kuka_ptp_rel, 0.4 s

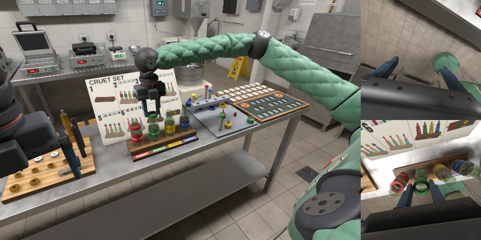R joints 112 2 -96 83 -68 87 -89, 715 262 1020, 0 0 -100, -21 -98 0, 41. L joints 36 121 -19 115 121 -97 12, 440 647 1143, 0 0 -100, 0 -100 0, 110. Torso joints 494. Base. Camera 142 589 1402, 65 -54 -54, -64 -77 0

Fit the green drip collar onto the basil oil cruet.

R: PTP_REL {A1 -0.55, A2 -0.02, A3 -0.32, A4 0.37, A5 -0.50, A6 -0.54, A7 0.27}
R: GRIP(30.9)
L: PTP_REL {A1 -0.05, A2 -0.01, A3 0.04, A4 -0.02, A5 0.00, A6 -0.01, A7 0.01}
